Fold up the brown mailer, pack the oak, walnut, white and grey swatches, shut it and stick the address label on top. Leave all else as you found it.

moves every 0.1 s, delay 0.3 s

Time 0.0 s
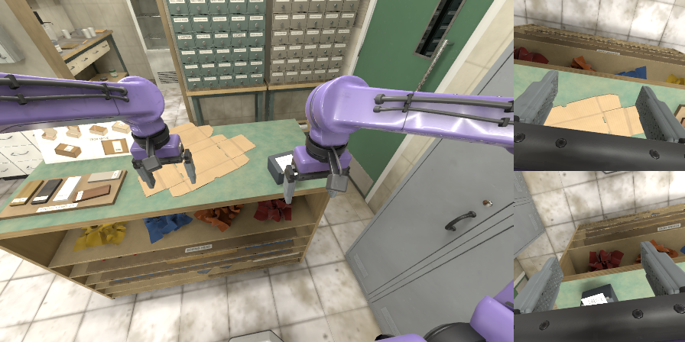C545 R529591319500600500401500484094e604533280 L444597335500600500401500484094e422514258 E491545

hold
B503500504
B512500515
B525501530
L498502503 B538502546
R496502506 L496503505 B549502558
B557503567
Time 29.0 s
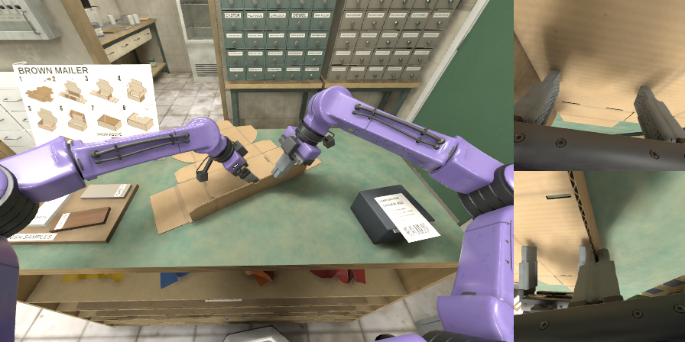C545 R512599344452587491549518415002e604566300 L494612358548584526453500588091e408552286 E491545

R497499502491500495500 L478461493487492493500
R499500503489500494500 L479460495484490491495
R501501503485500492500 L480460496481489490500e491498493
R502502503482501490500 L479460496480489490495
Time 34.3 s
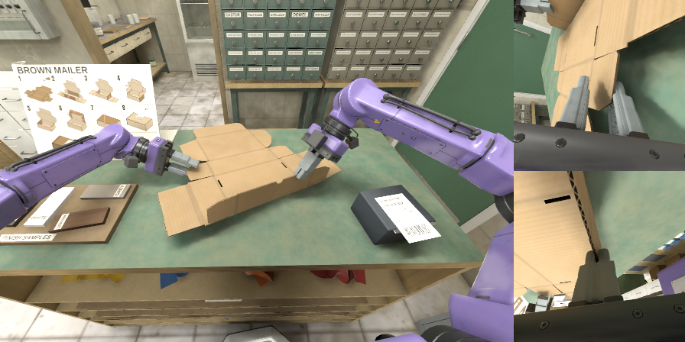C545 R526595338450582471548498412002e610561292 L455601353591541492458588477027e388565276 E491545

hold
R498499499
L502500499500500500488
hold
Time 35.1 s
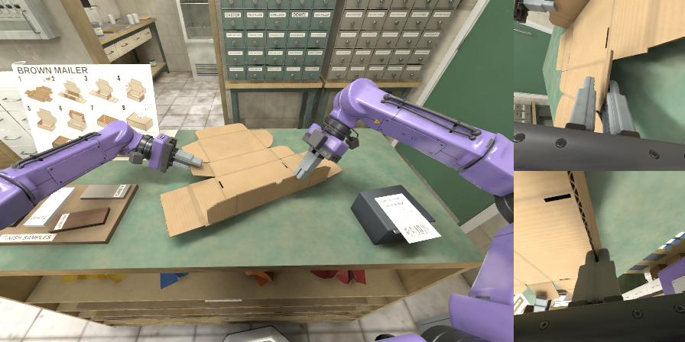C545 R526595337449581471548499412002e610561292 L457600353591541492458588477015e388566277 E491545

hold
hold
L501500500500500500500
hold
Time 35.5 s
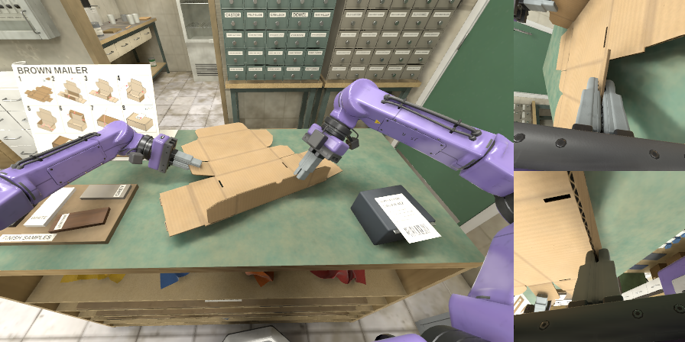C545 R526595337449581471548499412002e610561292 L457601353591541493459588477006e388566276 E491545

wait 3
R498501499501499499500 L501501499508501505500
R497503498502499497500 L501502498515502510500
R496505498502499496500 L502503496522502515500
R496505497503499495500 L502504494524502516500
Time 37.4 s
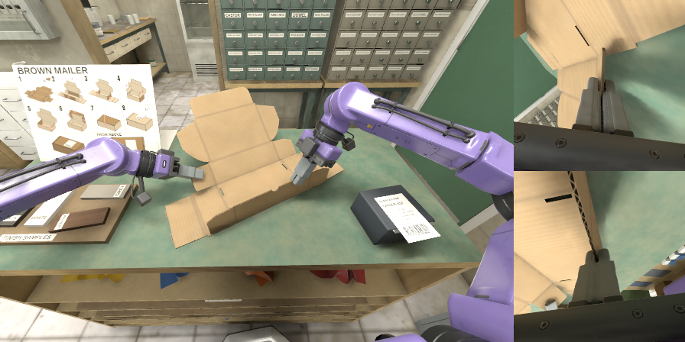C545 R524598336458588477548500412003e609560293 L458604348575557534434557549006e375562258 E491545

R501501496508499503500 L504501494525514509500
R501502496509499504500 L504502494525514510500
R501502496509498504500 L504502494524515511500
R501502496508498503500 L504502494524515512500
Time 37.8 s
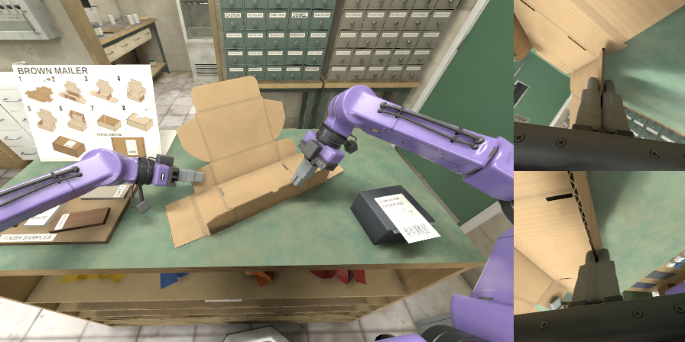C545 R525598335455588483547508412003e613562290 L459604346575552540439534571006e372565254 E491545

R501501496507498503500 L504502494523515513500
R500501497507499503500 L505502494523514514500
R500501497507499503500 L505503494523514515500
R500501497506499502500 L505503494523513516500
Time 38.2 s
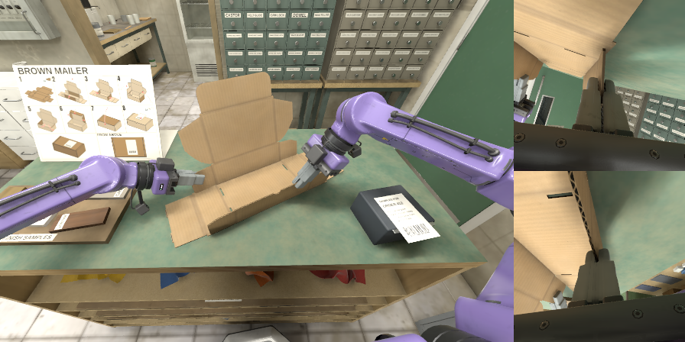C545 R525599334451587491547517413003e616564286 L459604344576550542449506586006e371568252 E491545

R500501497506498502500 L505503495522513516500
R500502497506498502500 L505503495521512517500
R500502498506498502500 L505504495521512518500e501499501
R500502497506498502500 L505504495520511518500e501499501
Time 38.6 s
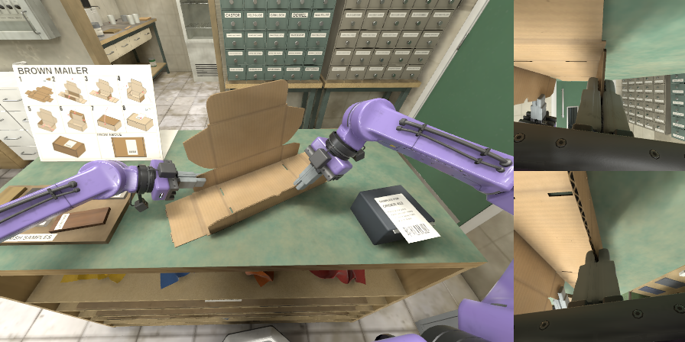C545 R526599333448586497546524414003e619565283 L461604343574550545462476590006e370569251 E491545

L504503496514508514500
R499501499503499500500 L503503499506505508500
R496500500499500499500 L499502505495500499500
R493500501497502497500 L496501511487498492500
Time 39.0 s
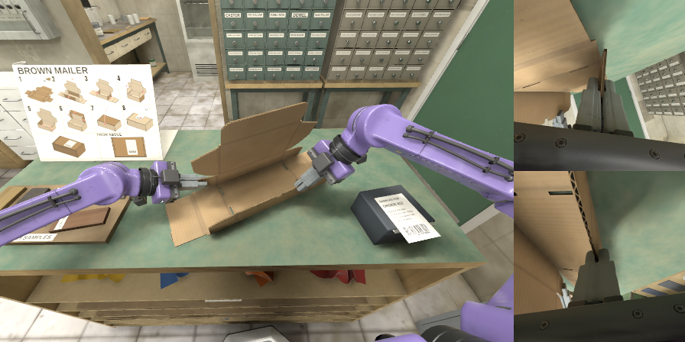C545 R526599332446584501545530416003e621567280 L462604341571552548479451585006e370569250 E491545

R490500502494504496500 L494501516480495487500
R489500503493504496500 L493501518477494486500
R489500503493504496500 L493501519476494486500
R490500503493505496500 L494501519476494487500
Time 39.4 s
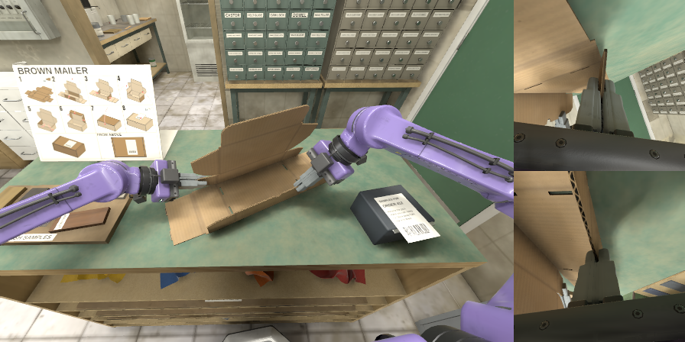C545 R525599332447585501543527414003e620566281 L460604343574552543476461589006e370570252 E491545

R489500503493505496500 L494502521476493488500
R488500503491506496500 L494502522475492490500
R485500504490508496500e484494518 L494502524475490492500
R483501505489509496500e482493519 L495502526475489494500
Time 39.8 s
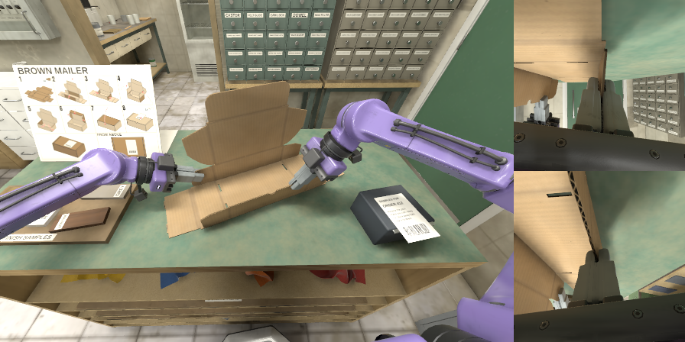C545 R522598333450587497538518409002e616563286 L458604349579550535465490593006e373570257 E491545

R483501505490510497500 L495502528475488496500
R483501504491510497500 L496502529474488498500
R483501503493510498500 L497502529474488500500
R483501503495510499500 L498502528475489502500e528489530
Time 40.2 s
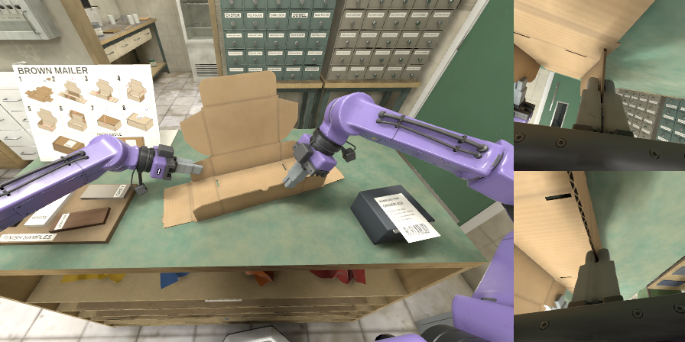C545 R518598335453588492528506404002e611560291 L456603357580553529455519587006e377568265 E491545

L500502520483492503500
R493501501 L501502512
R497501500499500500500 L502502505497498501500
hold
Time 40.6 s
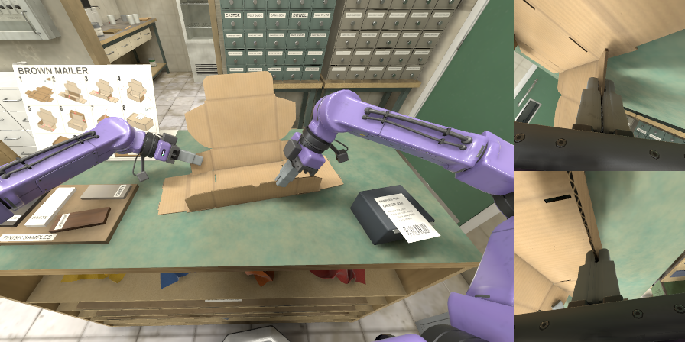C545 R513598335454588492516499401002e608558294 L454603365576561522446541573006e386564274 E491545

hold
hold
L501503501500499500524
hold
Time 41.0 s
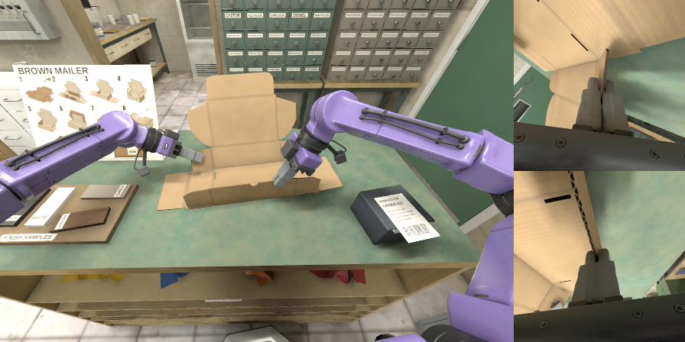C545 R512598335454588492515499401002e608558294 L454603366575562522444542572006e387563275 E491545

L501502501
hold
R500500500 L499499497503504501500
L498499492509512505500
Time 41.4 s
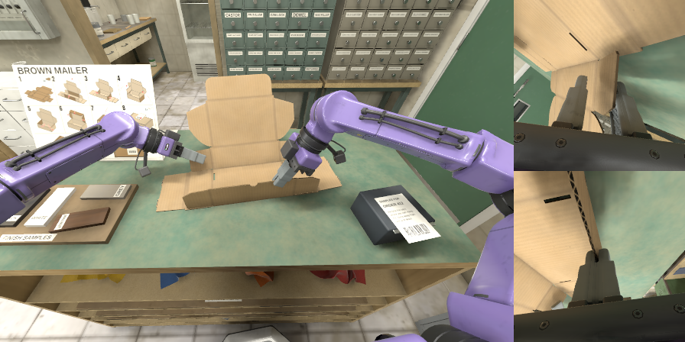C545 R512598335453588491516499401002e608558294 L455604366575563522444542571030e387563275 E491545

L496500488514519508500
L495500485518523510500
L494500484519524510500
L494500484519525511500
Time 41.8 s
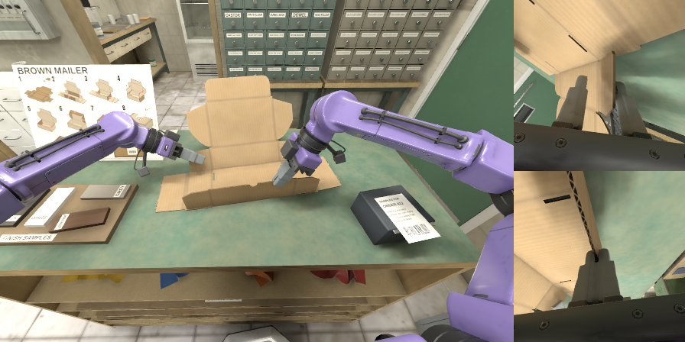C545 R512598335453588491517499401002e607558294 L454604364574564519450535579030e387563274 E491545

L497500484517524512500
L501500484514521514500
L510499484509516516500
L521498484503510520500
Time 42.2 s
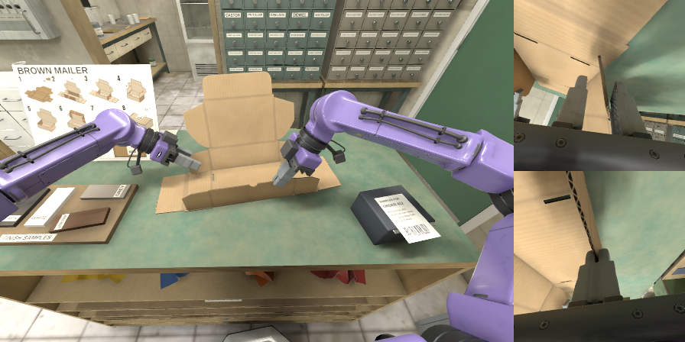C545 R512598335453588490517499402002e607558294 L453604360571569514471511595030e385563273 E491545

L531499486499505523500e525473514
L538500491496502526500e537470520
L541502498496501526500
L542504505495501525500
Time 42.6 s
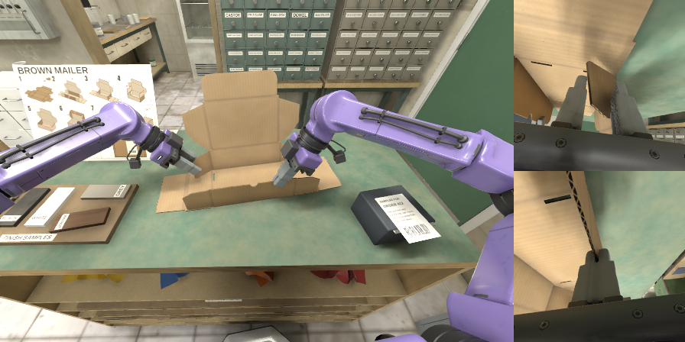C545 R512598336453588491515498401003e608558294 L457604355557582510484500599033e389557274 E491545

L540507512496502521500
L532512521497501515500
L523512522499500509500
L513509515
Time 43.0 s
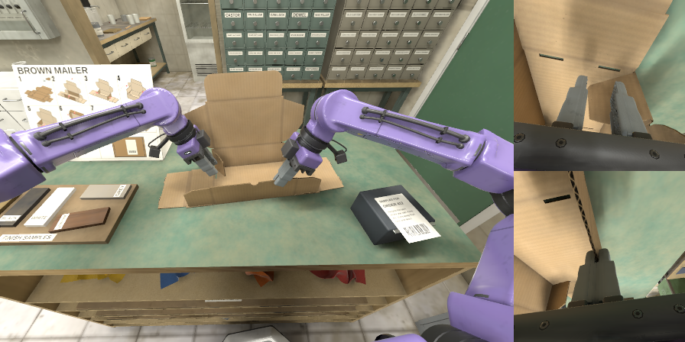C545 R512598336454588491515498401003e607558294 L469605355532595505484500599030e405549283 E491545

L498501502500499499496
L481492487501500494500
L463488481502500487490e443503475
L450489484504500479500
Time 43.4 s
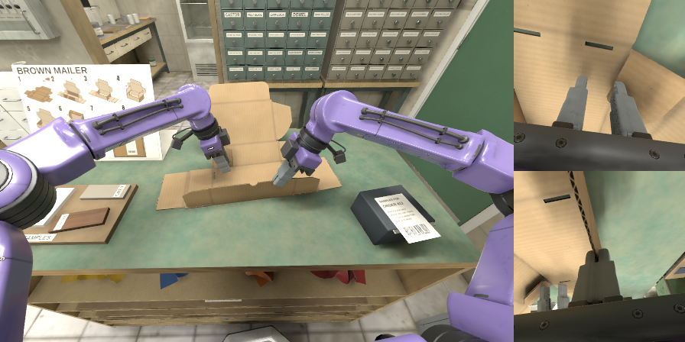C545 R512598335453588491516499401002e607558294 L475608360524597504484500599026e416550288 E491545

L444493486504500475494
L444497482504500474500
L450500470503500477497
L456502458502500480500
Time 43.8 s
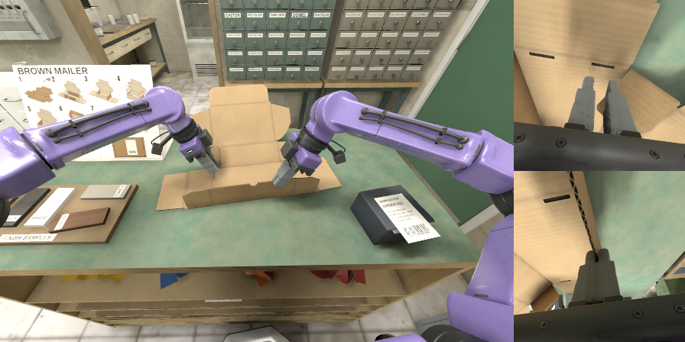C545 R512598335453588491516499401002e608558294 L461604356542591507484500599010e396552279 E491545

L461503449502500483495
L466503445502500485500
L476503441501500488500e465526437
L490502438
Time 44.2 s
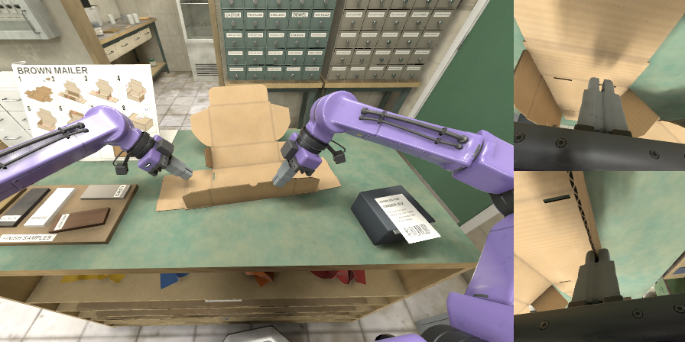C545 R512599335453588491516499401002e608558294 L446604344562578510484500599000e377561262 E491545

L506501442500501496500
L519500454
L529500471
L535500489
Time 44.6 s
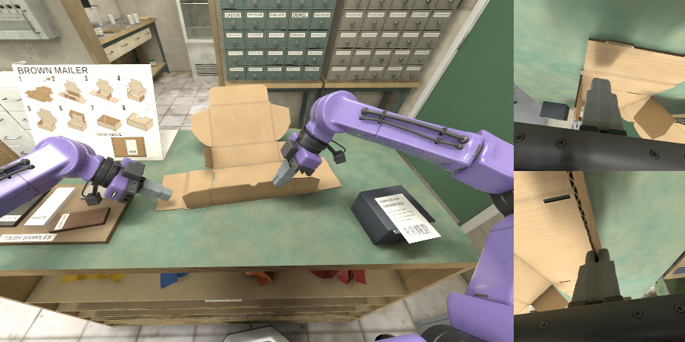C545 R512598335453588491516499401002e608558294 L441605325570571512483499599000e367568242 E491545

L534500504
L526500515499500500500
L515501524
L505502532499500501500
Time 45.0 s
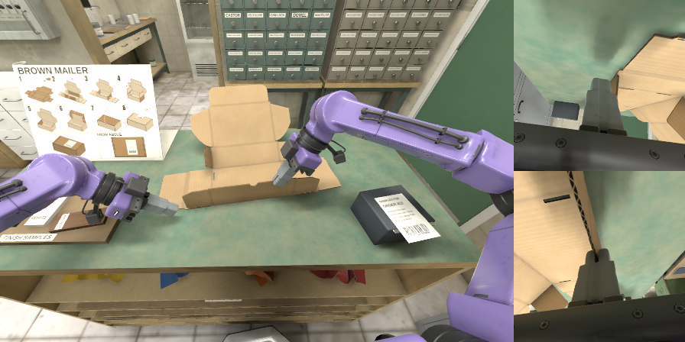C545 R512598335453588491516499401002e608558294 L450605319570570512484499599000e367567241 E491545

L503504537499500505500
L507505538499500510500
L516507535498499515500e527481543
L524507530498499519500e533479545
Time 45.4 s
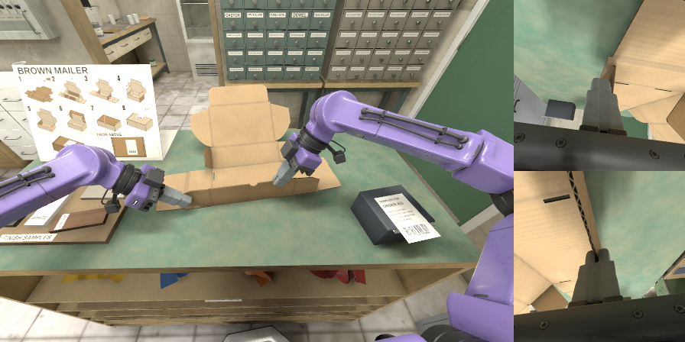C545 R512598335453588491516499401002e608558294 L454606328569571510485501599000e371564251 E491545

L530507523497499522500e540474545
L533506517497500523500
L535504510497500524500
L536503503497500524500
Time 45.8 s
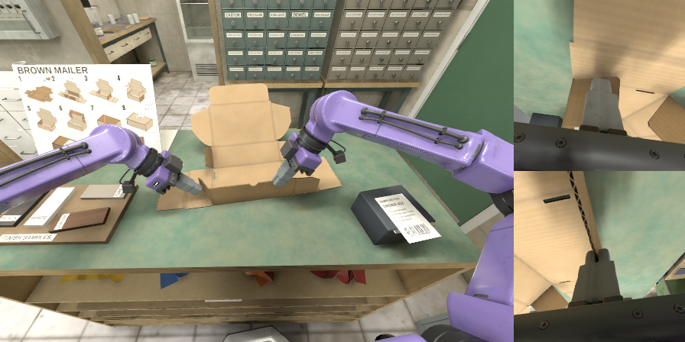C545 R512598335454588491516499401002e608558294 L460608338555583508484501599000e381558266 E491545

L537500495498500520500
L535500485498500514500
L528499483499499508500
L517500486
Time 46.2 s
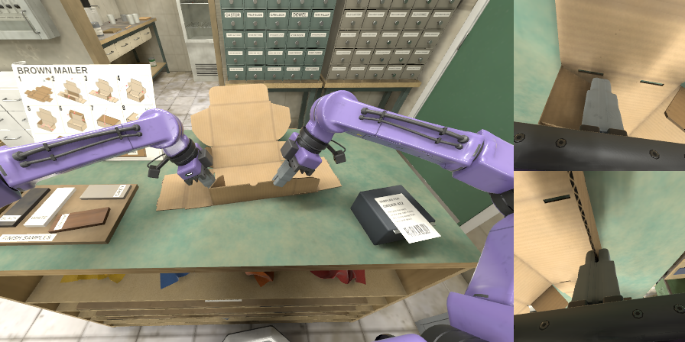C545 R512598335453588491516499401002e607558294 L472609340531595504485501599000e397547277 E491545

L498499498501500499500
L477500511501500494500
L459499515502500488500e461524485
L447499510503500481500
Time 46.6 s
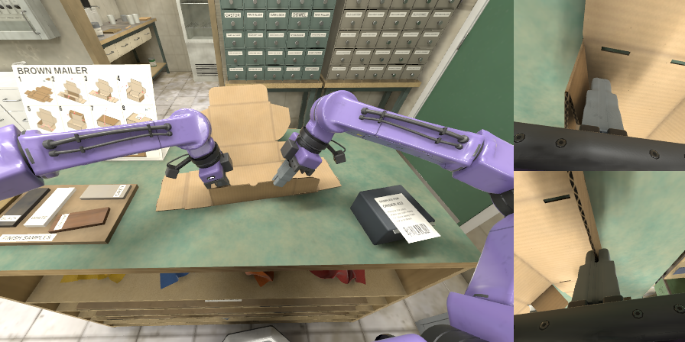C545 R512598335453588491516499401002e607558294 L479609336524597504484500599000e403543279 E491545

L447493504503500482510
L452483502502500489508
L465469508500500502517
L477459515497500515500
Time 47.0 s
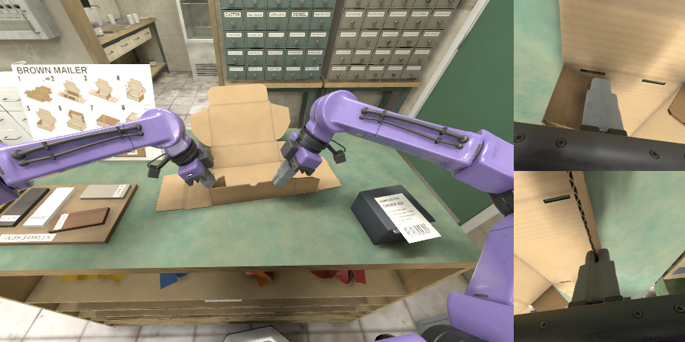C545 R512598335453588491517499401002e607558294 L464608339540591506484500599000e389551271 E491545

L491457524496500523516
L503461533495500526500e562467533
L515470540496500526500e576476540
L523478545496500525500e589488543
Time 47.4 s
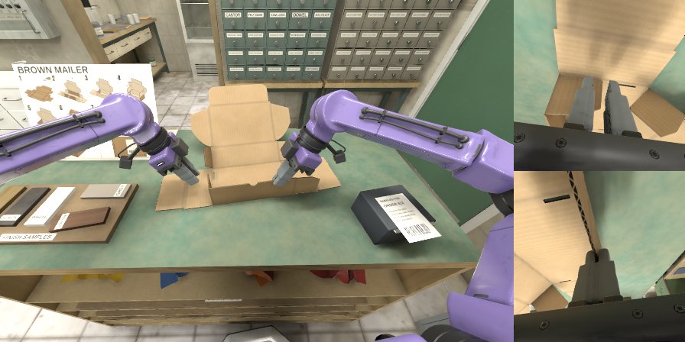C545 R512598335453588491517499401002e608558294 L454597343533594505484500599022e391546270 E491545

L524486539497500521500e582497535
L518492525499500514500
L509496511500500507503
hold
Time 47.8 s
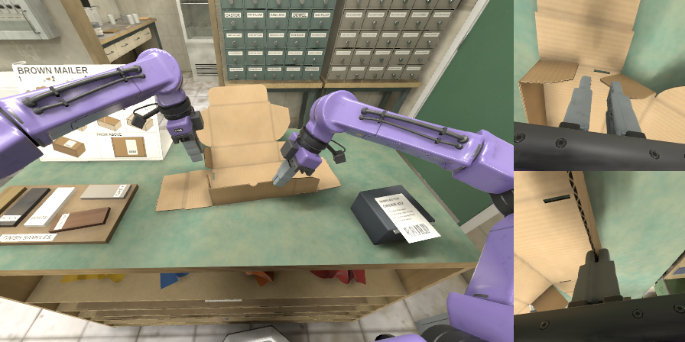C545 R512598335453588491517499401002e607558294 L459589356506600500484501599022e416541283 E491545

hold
hold
hold
hold
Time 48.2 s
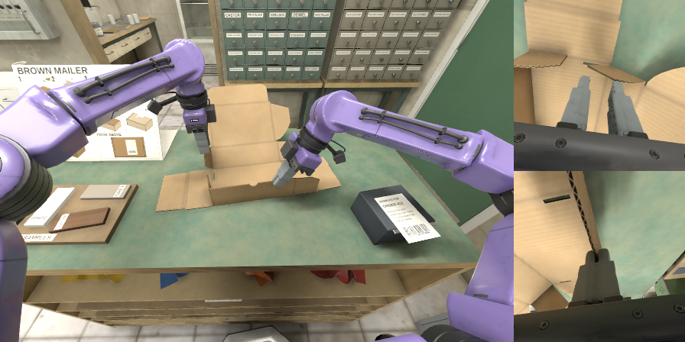C545 R512598335453588491516499401002e608558294 L462588359501600499484501599025e423541286 E491545

hold
hold
L499507504501499500500
L498514508
L498519509
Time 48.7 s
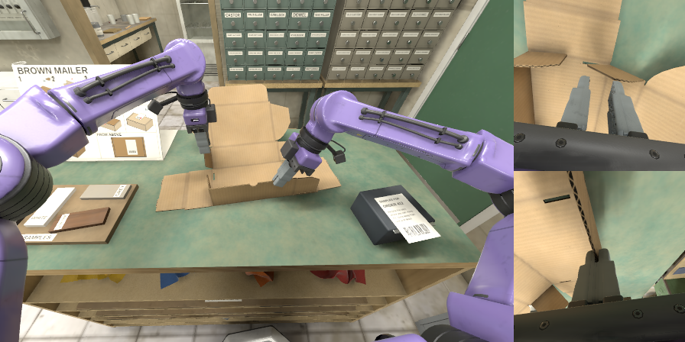C545 R512598335453588491516499401002e607558294 L462588359500600500484500599025e423541285 E491545

L499517505
L500511495
L502506485
L504506479
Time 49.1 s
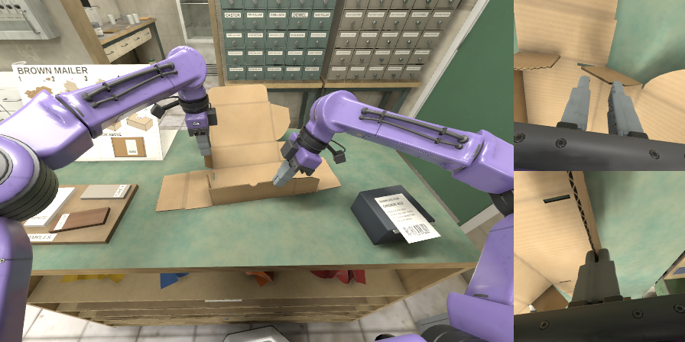C545 R512598335453588491516499401002e607558294 L461592362500600500483500599025e423543287 E491545

L504507477
L504509477
L504510477e484496492
L504511478
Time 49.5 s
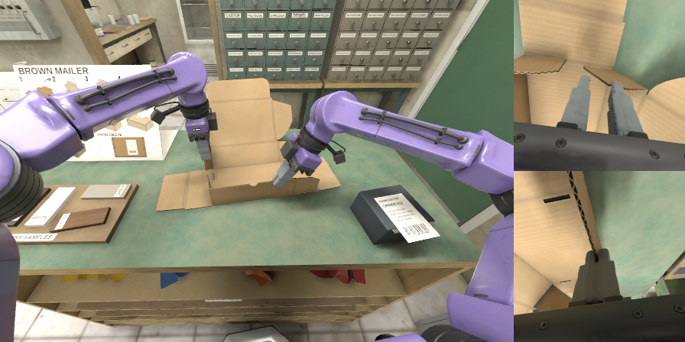C545 R512598335453588491516499401002e608558294 L462593356500600501483499599025e419540284 E491545

L504513479499500500500
L503515481
L503517483
L501514488
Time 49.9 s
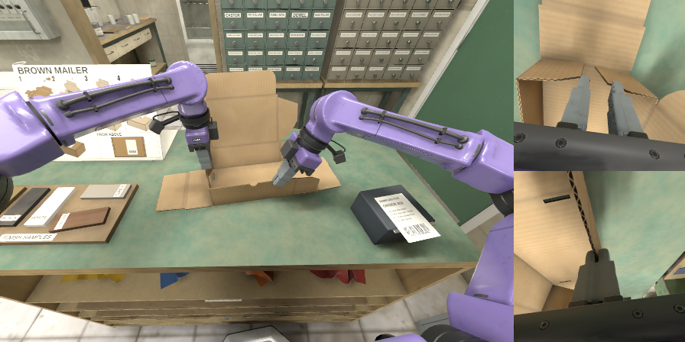C545 R512598335453588491516499401002e607558294 L463596349500600501483499599025e414538281 E491545

hold
hold
L501508497
hold
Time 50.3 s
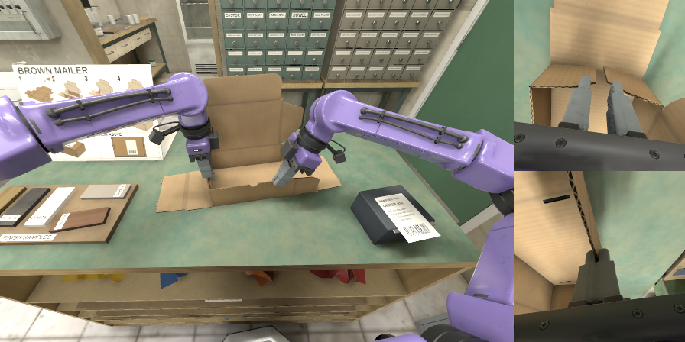C545 R512598335454588491517499401002e607558294 L464598345500600502483498598023e411537279 E491545

hold
R499500501500501500526
hold
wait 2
R507503501500500503500
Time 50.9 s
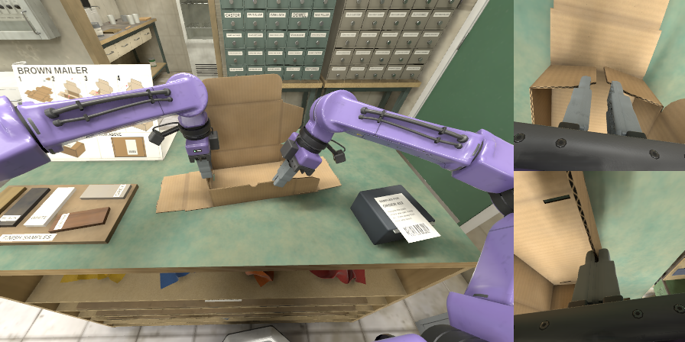C545 R512598335454588491517499401029e607558294 L464598345500600502483498598023e411537279 E491545

R520507504499500509500
R533512507498500515500
R541515508497500519500
R544514509497500519500
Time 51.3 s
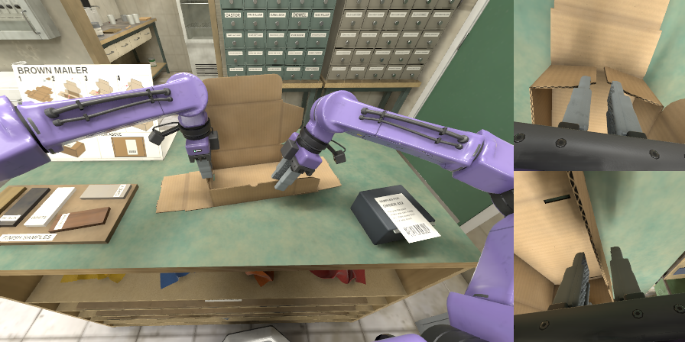C545 R514599336451587491516499401028e609559293 L464598345500600501483499599023e412537279 E491545

R543512509498500516500
R543508510498500511500
R543505511499499506500
R536502511
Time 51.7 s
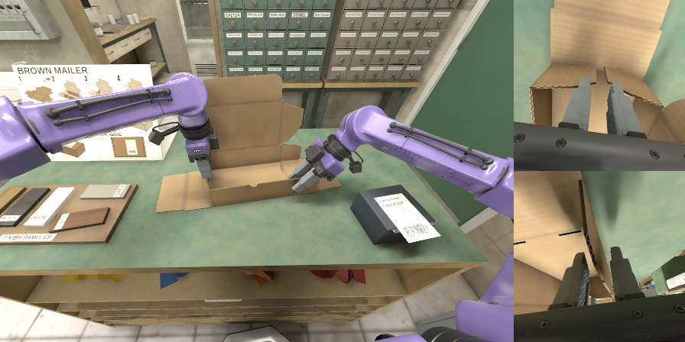C545 R527603338434575489516499401028e619569283 L464598345500600501483499599023e411537279 E491545

R523501507
R507501511
R496501521
R487502530500500497500
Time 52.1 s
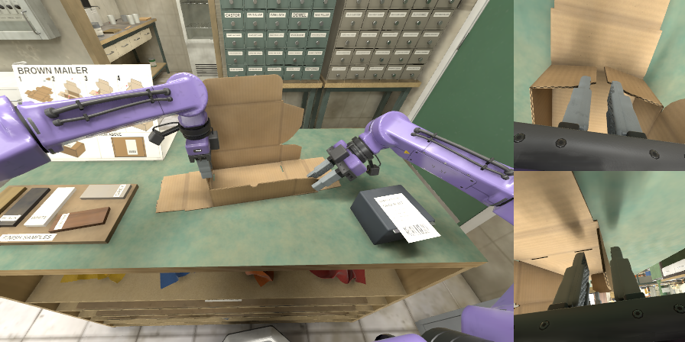C545 R539605342430571488517500401028e622571278 L464598345500600501483499599023e411537279 E491545

R479504532501500494500e478493532
R471507527502501488500
R465508519504501482500
R463509511505501477500
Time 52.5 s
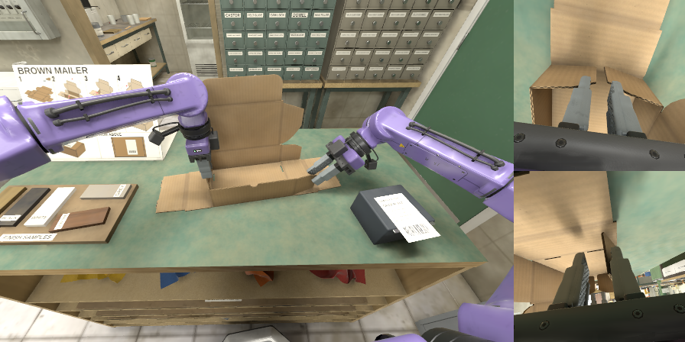C545 R537605349432572487518499402029e618569285 L464598345500600501483499599023e411537279 E491545

R462508504505500474500
R463506497505500474500
R463504491505500474500
R466502483505500478500e467476517
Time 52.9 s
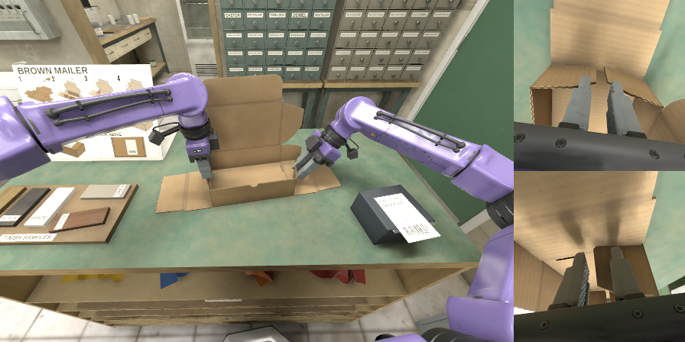C545 R526608354450586490517499402028e608564295 L464598345500600501483499599023e411537279 E491545

R471501475503501485500
R479500475502501492500
R488500483
R495500492
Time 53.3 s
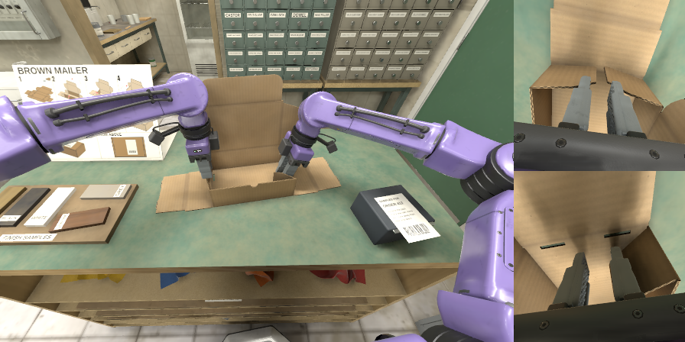C545 R515609349474596495517499402028e597555302 L464598345500600501483499599023e411537279 E491545

hold
hold
hold
R513500512499499504497
